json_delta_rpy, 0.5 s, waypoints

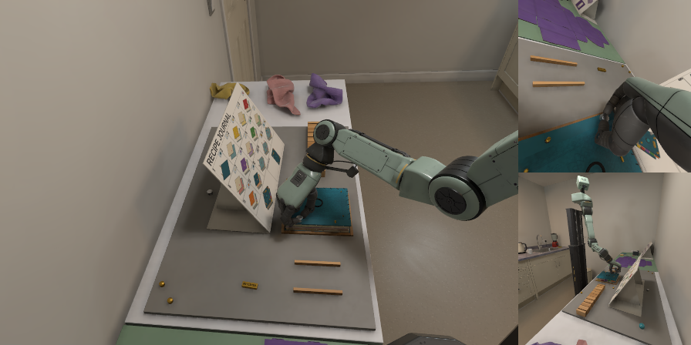R 529 -265 49, 2 2 -100, 74 67 3, 4, tips 22 38 128, 24 70 130, 8 53 82, -13 50 72. Base. Camera 499 372 817, 15 -73 -67, -99 -12 -8

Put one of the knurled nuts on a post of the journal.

{"arm": {"position": {"x": -2.7, "y": -1.4, "z": -2.6}, "rotation": {"roll": -0.2, "pitch": -0.6, "yaw": -31.2}, "grip": 0.00, "thumb": {"thumb_x": 0.2, "thumb_y": 5.7, "thumb_z": -2.1}, "index": {"index_x": 1.0, "index_y": -7.0, "index_z": -3.0}, "middle": {"middle_x": 0.0, "middle_y": 1.0, "middle_z": -5.6}, "ring": {"ring_x": 0.0, "ring_y": 1.6, "ring_z": -4.3}}}
